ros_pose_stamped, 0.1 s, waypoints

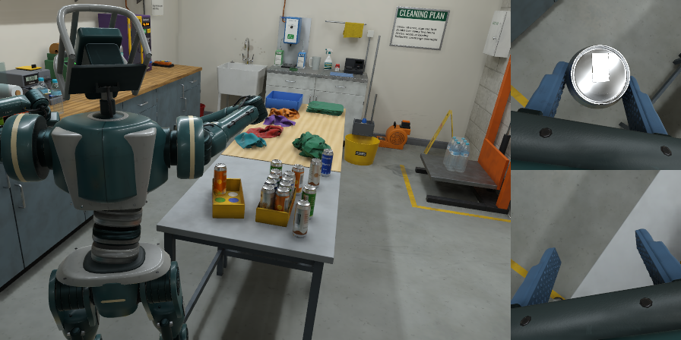R 524 -170 1019, 49 17 -85, 37 -93 3, 80. L 537 302 1132, 58 8 -81, 14 -99 1, 56. Base. Camera -1049 -155 1659, 90 -21 -39, -20 -98 7
right_pose: {position: {x: 0.5238, y: -0.1701, z: 1.0193}, orientation: {x: -0.944, y: -0.187, z: -0.269, w: 0.038}}
right_gripper: {position: 0.0796}
left_pose: {position: {x: 0.5368, y: 0.3024, z: 1.1316}, orientation: {x: -0.949, y: -0.069, z: -0.308, w: 0.019}}
left_gripper: {position: 0.0564}
base: {forward: 0.0000, left: 0.0000, turn_left: 0.000}

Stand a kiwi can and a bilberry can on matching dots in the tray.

right_pose: {position: {x: 0.5235, y: -0.1709, z: 1.0194}, orientation: {x: -0.943, y: -0.187, z: -0.272, w: 0.039}}
right_gripper: {position: 0.0786}
left_pose: {position: {x: 0.5370, y: 0.3016, z: 1.1326}, orientation: {x: -0.949, y: -0.069, z: -0.308, w: 0.015}}
left_gripper: {position: 0.0472}
base: {forward: 0.0094, left: -0.0542, turn_left: 0.006}
